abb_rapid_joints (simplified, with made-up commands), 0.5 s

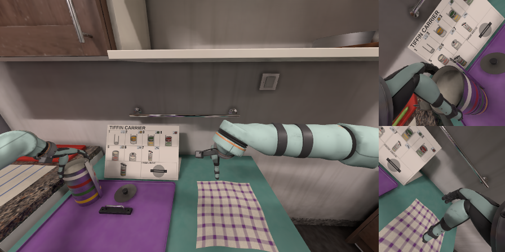R joints 108 54 -81 110 -139 94 -125, 526 -71 246, 0 0 -100, 100 0 0, 81, tips 13 -10 103, 18 89 104, 3 90 105. L joints 42 81 -18 78 108 -78 16, 557 504 191, -2 0 -100, -99 15 2, 81, tips 13 16 101, 18 -93 100, 4 -92 104. Torso joints 220. Base. Camera 171 5 575, 90 4 -43, 4 -100 -1
T_ROB_R: MoveAbsJ [107.7,53.9,-80.5,109.9,-139.2,94.0,-124.9], v10, fine, tool0;
T_ROB_R: g_MoveTo 80.6;
T_ROB_R: Set_thumb [12.6,-10.3,103.3];
T_ROB_R: Set_index [17.8,89.0,104.3];
T_ROB_R: Set_middle [3.4,89.6,105.3];
T_ROB_L: MoveAbsJ [42.2,81.3,-18.2,78.5,107.8,-78.2,16.5], v10, fine, tool0;
T_ROB_L: g_MoveTo 80.6;
T_ROB_L: Set_thumb [13.0,15.6,100.8];
T_ROB_L: Set_index [18.0,-93.4,100.4];
T_ROB_L: Set_middle [3.6,-92.4,104.1];
Set_torso [220.0];
Set_base [0.0,0.0,0.0];

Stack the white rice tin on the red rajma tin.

T_ROB_R: MoveAbsJ [107.8,54.0,-80.5,110.1,-139.2,94.1,-124.8], v10, fine, tool0;
T_ROB_L: MoveAbsJ [43.4,82.0,-18.5,78.6,108.9,-80.0,17.5], v20, fine, tool0;
T_ROB_L: g_MoveTo 80.5;
T_ROB_L: Set_thumb [13.3,18.3,99.0];
T_ROB_L: Set_index [18.1,-96.3,98.4];
T_ROB_L: Set_middle [3.3,-95.0,102.4];
Set_base [0.0,-0.1,0.0];
